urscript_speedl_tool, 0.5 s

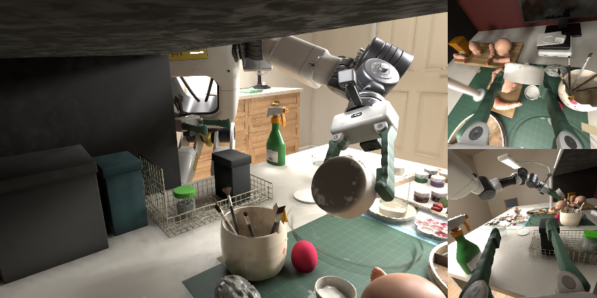R -36 194 975, 77 0 -63, -63 0 -77, 106. L 180 189 410, -41 56 -72, -66 36 66, 82. Camera 377, -1 27 96, 100 5 0

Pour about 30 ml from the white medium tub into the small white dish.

speedl(in_tool([0.000, -0.002, 0.001, 0.00, 0.00, 0.00]), a=5) # right
rq_move(36) # right
speedl(in_tool([0.102, -0.054, -0.089, 0.06, 0.25, -0.14]), a=5) # left
rq_move(112) # left
